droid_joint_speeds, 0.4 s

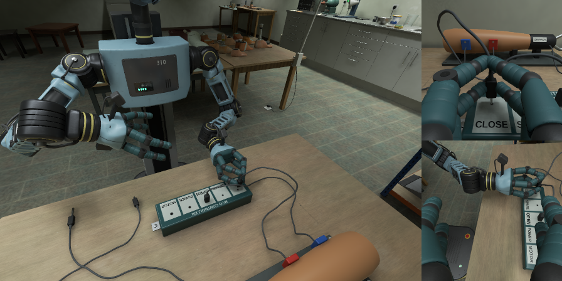R joints 56 40 -34 97 116 -85 47, 461 -72 1030, -15 87 -48, 99 12 -9, 112, tips 19 -66 131, 19 66 131, -19 66 131, -19 -66 131. L joints 12 28 -41 117 -46 -51 160, 573 133 899, 100 0 -1, 0 -100 0, 0, tips 19 0 130, 19 -9 132, -19 -13 130, -19 11 131. Torso joints 597. Base. Camera 893 -117 1345, -71 34 -62, 41 91 3

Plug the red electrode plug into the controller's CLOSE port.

[0.00, -0.01, 0.00, -0.01, 0.00, 0.00, 0.00, 0.00, 0.000, 0.000, 0.000, 0.000, 0.000, 0.000, 0.000, 0.000, 0.000, 0.000, 0.000, 0.000, -0.13, -0.13, 0.11, -0.07, -0.10, 0.15, -0.04, 1.00, 0.000, 0.000, 0.000, 0.000, 0.000, 0.000, 0.000, 0.000, 0.000, 0.000, 0.000, 0.000, 0.000, 0.000, 0.000, 0.000]
